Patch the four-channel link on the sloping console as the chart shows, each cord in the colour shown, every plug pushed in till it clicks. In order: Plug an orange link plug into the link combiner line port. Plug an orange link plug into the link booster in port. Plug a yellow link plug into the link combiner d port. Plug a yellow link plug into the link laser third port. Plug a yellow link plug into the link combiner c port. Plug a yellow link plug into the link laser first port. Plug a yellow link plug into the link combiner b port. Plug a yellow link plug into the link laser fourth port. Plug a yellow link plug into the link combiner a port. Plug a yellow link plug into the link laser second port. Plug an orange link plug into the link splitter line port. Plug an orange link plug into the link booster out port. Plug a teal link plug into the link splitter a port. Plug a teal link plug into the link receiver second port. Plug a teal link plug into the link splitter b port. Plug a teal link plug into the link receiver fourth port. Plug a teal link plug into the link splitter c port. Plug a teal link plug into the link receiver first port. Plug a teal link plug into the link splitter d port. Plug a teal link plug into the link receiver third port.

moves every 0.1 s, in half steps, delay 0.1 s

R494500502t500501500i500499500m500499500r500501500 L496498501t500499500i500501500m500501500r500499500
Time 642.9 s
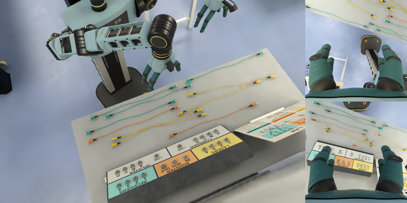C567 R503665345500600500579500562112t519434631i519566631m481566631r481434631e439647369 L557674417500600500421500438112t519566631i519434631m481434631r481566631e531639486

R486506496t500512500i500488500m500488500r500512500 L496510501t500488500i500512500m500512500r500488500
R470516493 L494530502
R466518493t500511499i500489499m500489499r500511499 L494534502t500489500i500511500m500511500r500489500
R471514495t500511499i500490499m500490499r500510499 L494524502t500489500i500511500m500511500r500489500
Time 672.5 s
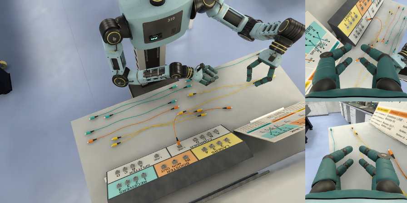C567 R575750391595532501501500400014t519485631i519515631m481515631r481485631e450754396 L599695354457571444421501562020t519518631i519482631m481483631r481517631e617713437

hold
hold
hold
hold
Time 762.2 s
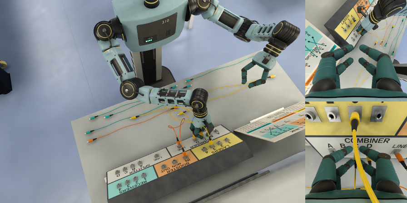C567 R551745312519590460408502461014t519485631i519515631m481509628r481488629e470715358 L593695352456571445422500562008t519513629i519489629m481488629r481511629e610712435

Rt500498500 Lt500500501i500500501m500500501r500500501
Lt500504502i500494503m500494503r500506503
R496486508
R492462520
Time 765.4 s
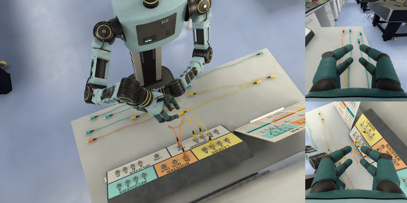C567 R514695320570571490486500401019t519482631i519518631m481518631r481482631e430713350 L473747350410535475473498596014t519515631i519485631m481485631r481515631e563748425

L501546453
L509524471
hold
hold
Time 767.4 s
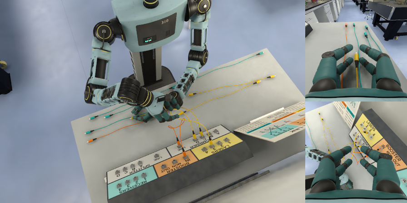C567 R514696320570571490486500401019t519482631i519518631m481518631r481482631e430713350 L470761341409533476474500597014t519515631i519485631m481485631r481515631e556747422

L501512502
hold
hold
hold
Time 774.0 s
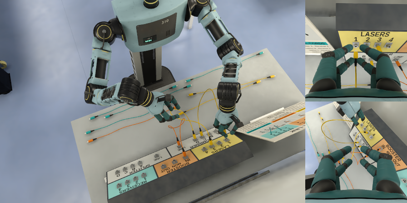C567 R514696320570571490486500401019t519482631i519518631m481518631r481482631e430713350 L573723309518589457407500462014t519515631i519485631m481489630r481509630e584705399

L506512487
L504512488
L504512488
L506514487
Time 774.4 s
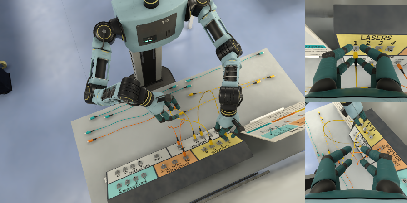C567 R514696320570571490486500401019t519482631i519518631m481518631r481482631e430713350 L574726306517589457407500463014t519515631i519485631m481489630r481509630e582704398

L506516487
L508518487
L508518487
L508520487m500504499
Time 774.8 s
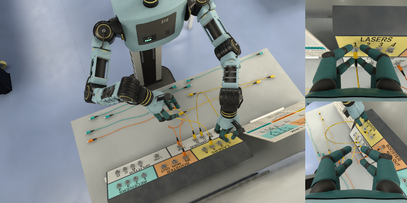C567 R514695321570571490486500401019t519482631i519518631m481518631r481482631e430713350 L574727304517589457407500463014t519515631i519485631m481490629r481510630e581704398

L507514489
L506512492m500506499
L504506499
L500498506
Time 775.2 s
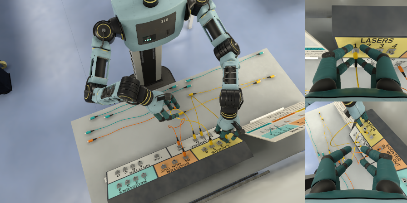C567 R514695321570571490486500401019t519482631i519518631m481518631r481482631e431713350 L574727303517589458407500463014t519515631i519485631m481489629r481509629e580703397

L499498509
hold
hold
hold
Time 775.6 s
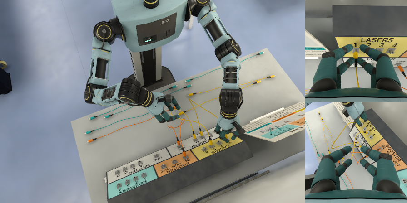C567 R515696320570571490486500401019t519482631i519518631m481518631r481482631e431713350 L574727304517589457407500463014t519515631i519485631m481489630r481510630e581704398

hold
hold
hold
hold
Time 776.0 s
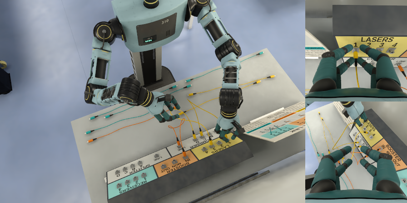C567 R514696320570571490486500401019t519482631i519518631m481518631r481482631e430713350 L574727304517589457407500463014t519515631i519485631m481489630r481510630e581704398

hold
hold
hold
hold
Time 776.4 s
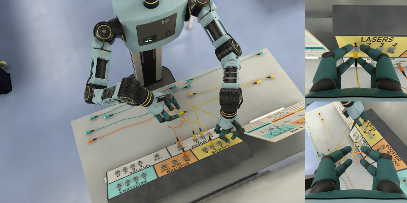C567 R514696320570571490486500401019t519482631i519518631m481518631r481482631e430713350 L574727304517589457407500463014t519515631i519485631m481489630r481510630e581705398

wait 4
Lm500503499r500496499
Lm500501500r500499500
L499498503t500502500i500498500m500498500r500502500
Lt500503500i500497500m500497500r500503500
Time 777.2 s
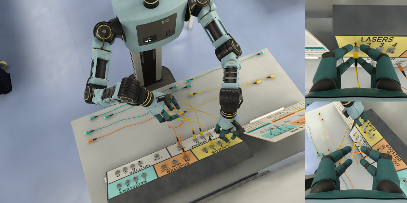C567 R514696320570571490486500401019t519482631i519518631m481518631r481482631e430713350 L574727304517589457407500463014t519515631i519485631m481489630r481510630e581705398

Li500497500m500497500
L501498502
Lm500498500r500502500
Lm500497500r500504500
L499490509r500504500
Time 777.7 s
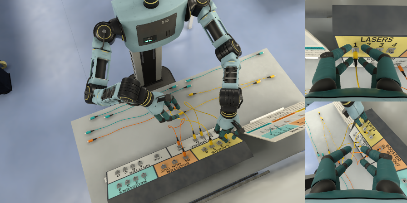C567 R514696320570571490486500401019t519482631i519518631m481518631r481482631e430713350 L574727304517589457407500463020t519518631i519482631m481486631r481513630e581704398

L493470522
L485442541497504499500m500498501
L475414564495510498500r500501501e532488514
L469392583492518496500
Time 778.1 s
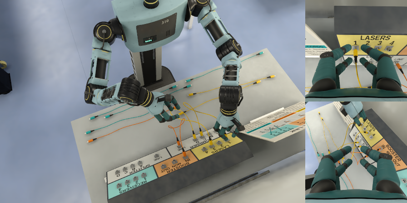C567 R514696320570571490486500401019t519482631i519518631m481518631r481482631e430713350 L573723307517589457407500464020t519518631i519482631m481483631r481517631e583704399

L464384597490530495500
L454394607485544494500e553494537
L441420618483560495500e565500554
L426456623483574500500e564516563
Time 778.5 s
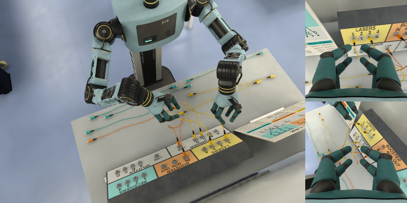C567 R514696320570571490486500401019t519482631i519518631m481518631r481482631e430713350 L567706320512585449403500477020t519518631i519482631m481482632r481518631e590703404

L414494625486584503500
L407524621489588506500
L400546615491590510500
L400560609492590513500
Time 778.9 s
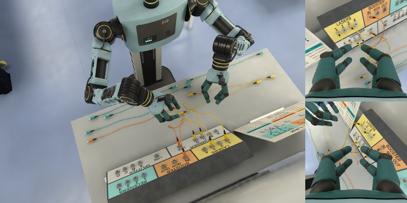C567 R514696321570571490486500401019t519482631i519518631m481518631r481482631e430713350 L554702339488579440402500520020t519518631i519482631m481482632r481517631e600708414

L399568605493590517500
L402578597493588522500
L406586588490586527500
L413600572488580532500
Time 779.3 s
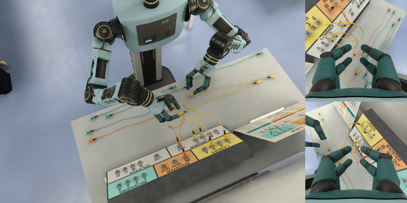C567 R514696320570571490486500401019t519482631i519518631m481518631r481482631e431713350 L537712356455574451423496564020t519518631i519482631m481482632r481517631e602721426

L422614557481572538500
L435628539475556543500
L452638527469532545500
L468632517468508541500
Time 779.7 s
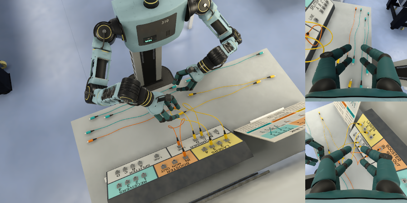C567 R514696320570571490486500401019t519482631i519518631m481518631r481482631e431713350 L523729366425559470457492590020t519518631i519482631m481482632r481517631e598734440

L483610512471490533500
L493578509478482522500
L498544507
L499520504493490505500
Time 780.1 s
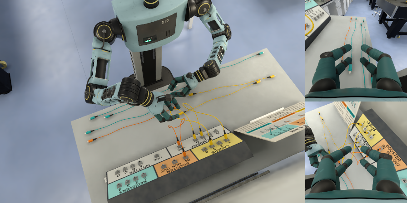C567 R514696321570571490486500401019t519482631i519518631m481518631r481482631e431713350 L519747368415537463459498591020t519518631i519482631m481482632r481517631e591743459

hold
hold
L499500503500500500500
hold
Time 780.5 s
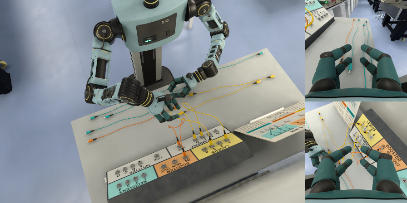C567 R514696320570571490486500401019t519482631i519518631m481518631r481482631e431713350 L519750368416534458455500589020t519518631i519482631m481482632r481517631e590744463

B492503500
L500498500 B479509500
B468514500
B465516500
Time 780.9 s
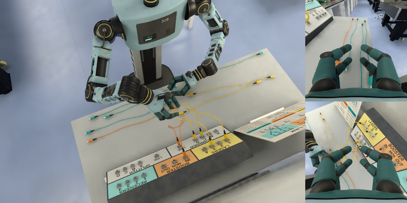C567 R514697323570571490486501401019t519482631i519518631m481518631r481482631e431713354 L519751371416534459456499590020t519518631i519482631m481482632r481517631e590744467

B472513500
B486506500
hold
hold
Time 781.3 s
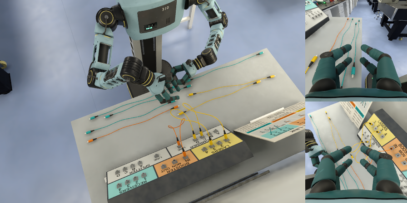C567 R515695340570571489486499401019t519482631i519518631m481518631r481482631e431713367 L520749387416533458456500590020t519518631i519482631m481482632r481517631e590744479

hold
hold
L499496511
hold
